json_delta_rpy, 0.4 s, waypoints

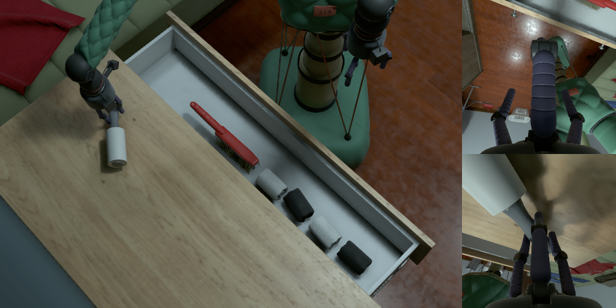R 481 -651 197, -3 13 -99, 21 -97 -14, 40. L 495 2 464, 0 0 -100, 0 -100 0, 102. Camera 1387 -251 1833, -43 -3 -90, -3 100 -2

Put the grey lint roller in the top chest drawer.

{"right": {"position": {"x": -0.3, "y": 0.1, "z": 18.9}, "rotation": {"roll": 0.1, "pitch": -0.2, "yaw": 0.0}, "grip": 0.13}, "left": {"position": {"x": -0.2, "y": 0.1, "z": 0.0}, "rotation": {"roll": -0.1, "pitch": -0.1, "yaw": 0.0}}}
